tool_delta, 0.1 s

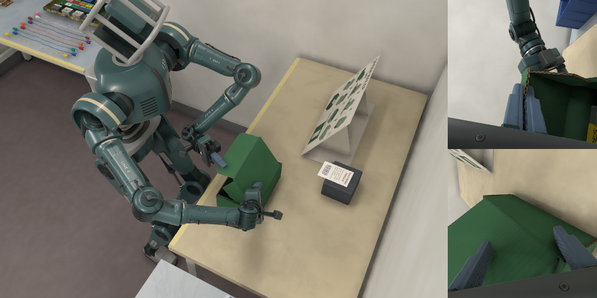R 83 1253 826, 25 61 75, 7 76 -64, 82. L -42 1160 896, 58 -9 -81, 9 100 -5, 2. Base. Camera 1361, -3 77 64, 100 4 0

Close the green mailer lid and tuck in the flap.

R500500500500500500500 L500510501516500508498 B500500500
